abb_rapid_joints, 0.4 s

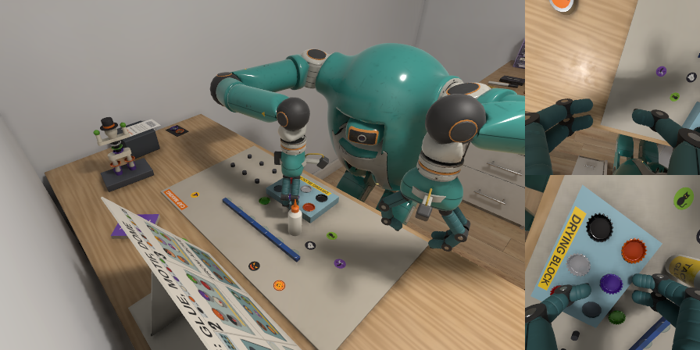R joints 113 38 -69 104 93 -95 54, 434 13 34, -1 0 -100, 81 59 -1, 50, tips 0 -36 132, 12 32 131, -12 32 130. L joints 105 96 -60 118 -72 97 -27, 427 318 118, 0 0 -100, 24 -97 0, 48, tips 0 33 130, 12 -32 131, -12 -32 131. Torso joints 381. Base. Camera 880 443 557, -51 -63 -59, -75 66 -5
T_ROB_R: MoveAbsJ [112.7,38.5,-68.6,103.9,92.9,-94.8,53.8], vmax, fine, tool0;
T_ROB_R: g_MoveTo 50.1;
T_ROB_R: Set_thumb [0.0,-35.6,131.5];
T_ROB_R: Set_index [11.5,31.6,130.8];
T_ROB_R: Set_middle [-11.5,31.6,130.2];
T_ROB_L: MoveAbsJ [105.3,96.4,-60.2,118.1,-71.9,96.8,-26.9], vmax, fine, tool0;
T_ROB_L: g_MoveTo 47.7;
T_ROB_L: Set_thumb [0.0,32.9,129.8];
T_ROB_L: Set_index [11.5,-31.8,130.8];
T_ROB_L: Set_middle [-11.5,-31.8,130.8];
Set_torso [381.5];
Set_base [0.0,0.0,0.0];

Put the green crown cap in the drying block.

T_ROB_R: MoveAbsJ [112.3,42.8,-66.6,102.0,94.0,-96.9,28.6], vmax, fine, tool0;
T_ROB_R: g_MoveTo 48.3;
T_ROB_R: Set_thumb [0.0,-33.7,130.3];
T_ROB_R: Set_index [11.5,31.3,130.5];
T_ROB_R: Set_middle [-11.5,31.3,130.0];
T_ROB_L: MoveAbsJ [105.2,96.4,-60.3,118.0,-71.9,96.8,-26.9], vmax, fine, tool0;
T_ROB_L: g_MoveTo 48.4;
T_ROB_L: Set_thumb [0.0,33.2,130.5];
T_ROB_L: Set_index [11.5,-31.7,130.5];
T_ROB_L: Set_middle [-11.5,-31.7,130.5];
